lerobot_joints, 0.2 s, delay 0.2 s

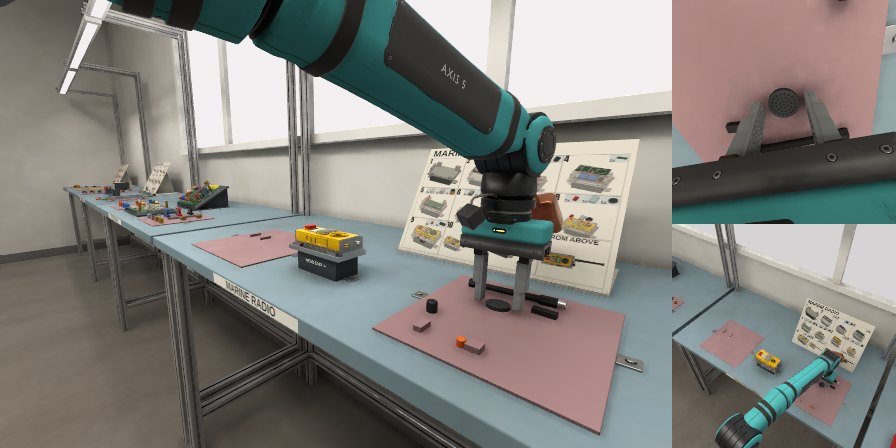R joints 6 11 96 0 73 -10, 755 -77 18, 0 0 -100, -7 100 0, 44. Camera 277 -254 216, 64 75 -18, 76 -65 -1
{"j1.pos": 6.3, "j2.pos": 10.9, "j3.pos": 96.0, "j4.pos": 0.0, "j5.pos": 72.8, "j6.pos": -10.2, "grip.pos": 40}

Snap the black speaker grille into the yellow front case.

{"j1.pos": 6.3, "j2.pos": 11.0, "j3.pos": 96.2, "j4.pos": 0.0, "j5.pos": 72.5, "j6.pos": -10.2, "grip.pos": 40}
